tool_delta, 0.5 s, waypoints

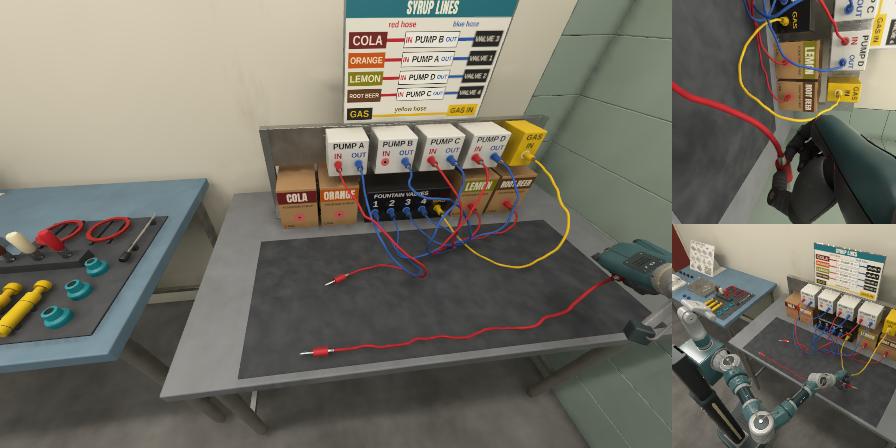R 596 418 314, 68 69 27, -34 -2 94, 5, tips 20 32 107, 18 59 109, 6 44 64, -10 41 57, -22 41 52. Base. Head -6 41. Camera 568, 0 66 75, 100 0 0

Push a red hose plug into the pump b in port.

R537563394472499467495t501524484i506476482m500501499r499501499l500501499 B499500500 E500504
